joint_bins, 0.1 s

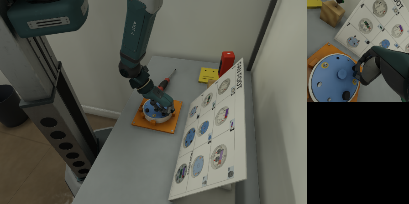R joints 38 77 123 -57 0, 361 -214 48, 0 -1 -100, 79 -61 1, 0, tips 17 40 106, 20 50 107, 7 44 63. Torso joints 839. Base. Camera 248 -704 632, 11 69 -71, 98 -21 -5

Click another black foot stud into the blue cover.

118 124 129 131 129 0 128 124 129 127 132 129 128 127 130 128 128 128 128
